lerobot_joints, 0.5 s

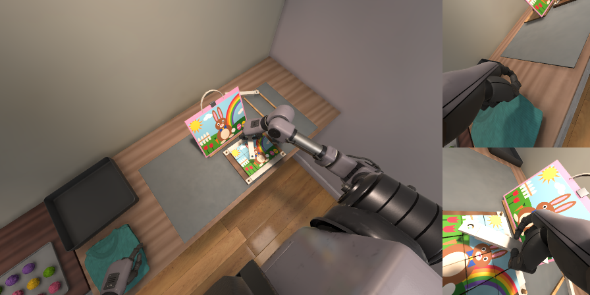R joints -17 41 119 52 -65 -26, 372 -356 95, -3 -6 -100, 74 67 -7, 11, tips 15 27 109, 22 61 110, 5 45 63, -12 43 56, -28 40 51. L joints -49 51 133 30 -37 3, 259 329 94, -1 0 -100, -85 53 1, 0, tips 33 -78 94, 26 -110 122, 5 -40 64, -11 -37 58, -27 -36 54. Torso joints 600. Base. Head -39 69. Camera 203 -36 828, 28 -23 -93, -63 -77 0
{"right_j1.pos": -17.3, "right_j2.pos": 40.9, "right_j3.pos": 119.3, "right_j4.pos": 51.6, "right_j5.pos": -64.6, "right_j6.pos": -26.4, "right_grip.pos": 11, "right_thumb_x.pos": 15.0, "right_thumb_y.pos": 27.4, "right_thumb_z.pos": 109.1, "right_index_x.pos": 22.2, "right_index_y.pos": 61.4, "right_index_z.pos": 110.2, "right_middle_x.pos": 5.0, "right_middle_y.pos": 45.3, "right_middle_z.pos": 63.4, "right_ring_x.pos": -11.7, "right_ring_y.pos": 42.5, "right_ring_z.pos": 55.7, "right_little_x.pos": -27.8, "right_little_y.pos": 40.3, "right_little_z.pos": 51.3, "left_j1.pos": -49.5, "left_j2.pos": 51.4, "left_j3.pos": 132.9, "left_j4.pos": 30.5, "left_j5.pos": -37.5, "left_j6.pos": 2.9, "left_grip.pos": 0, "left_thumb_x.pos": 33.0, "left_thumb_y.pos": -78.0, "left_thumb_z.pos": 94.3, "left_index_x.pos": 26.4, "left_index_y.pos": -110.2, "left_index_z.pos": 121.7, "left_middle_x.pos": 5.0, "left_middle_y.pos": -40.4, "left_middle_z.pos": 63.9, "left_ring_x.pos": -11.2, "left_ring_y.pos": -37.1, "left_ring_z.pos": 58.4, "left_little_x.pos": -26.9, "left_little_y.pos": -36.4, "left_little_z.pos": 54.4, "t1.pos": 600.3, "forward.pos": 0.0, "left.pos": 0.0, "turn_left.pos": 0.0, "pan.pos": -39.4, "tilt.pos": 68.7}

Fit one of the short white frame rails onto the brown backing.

{"right_j1.pos": -13.2, "right_j2.pos": 14.2, "right_j3.pos": 123.6, "right_j4.pos": 42.4, "right_j5.pos": -93.8, "right_j6.pos": -59.9, "right_grip.pos": 0, "right_thumb_x.pos": 16.1, "right_thumb_y.pos": 37.2, "right_thumb_z.pos": 105.6, "right_index_x.pos": 21.2, "right_index_y.pos": 52.5, "right_index_z.pos": 105.8, "right_middle_x.pos": 5.0, "right_middle_y.pos": 45.3, "right_middle_z.pos": 63.3, "right_ring_x.pos": -11.7, "right_ring_y.pos": 42.5, "right_ring_z.pos": 55.6, "right_little_x.pos": -27.5, "right_little_y.pos": 40.4, "right_little_z.pos": 51.2, "left_j1.pos": -49.3, "left_j2.pos": 51.0, "left_j3.pos": 133.0, "left_j4.pos": 30.6, "left_j5.pos": -37.7, "left_j6.pos": 2.5, "left_grip.pos": 0, "left_thumb_x.pos": 32.5, "left_thumb_y.pos": -78.6, "left_thumb_z.pos": 93.7, "left_index_x.pos": 26.7, "left_index_y.pos": -109.5, "left_index_z.pos": 121.6, "left_middle_x.pos": 5.0, "left_middle_y.pos": -40.1, "left_middle_z.pos": 63.8, "left_ring_x.pos": -11.2, "left_ring_y.pos": -37.0, "left_ring_z.pos": 58.9, "left_little_x.pos": -26.7, "left_little_y.pos": -36.0, "left_little_z.pos": 54.9, "t1.pos": 600.4, "forward.pos": 0.0, "left.pos": 0.0, "turn_left.pos": 0.0, "pan.pos": -39.4, "tilt.pos": 68.7}
